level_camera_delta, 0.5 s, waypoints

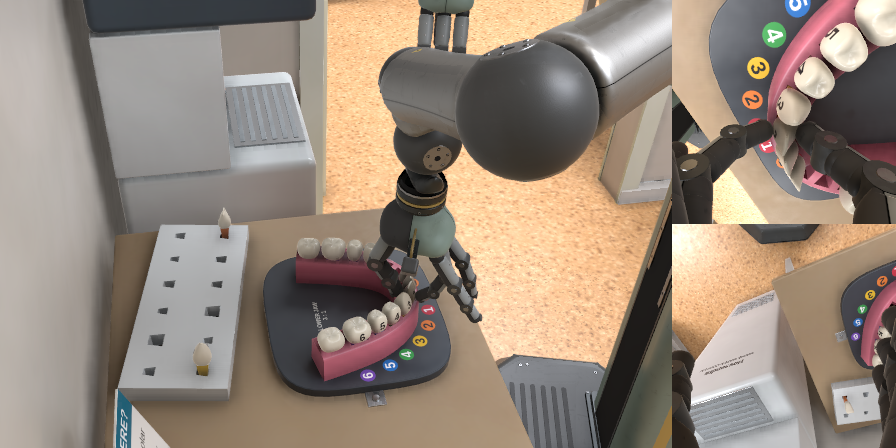R 153 520 1007, 0 100 0, -12 0 -99, 126, tips 0 -75 145, 23 74 147, 0 74 147, -23 74 147. L 108 716 749, -1 100 1, -96 -1 26, 15, tips 0 18 144, 23 -88 140, 0 -15 146, -23 -79 144. Camera 790, 1 63 78, 100 -2 0

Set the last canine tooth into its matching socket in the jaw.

R500500500 L458459484499495500517t500509500i500489491m500491500r500477486
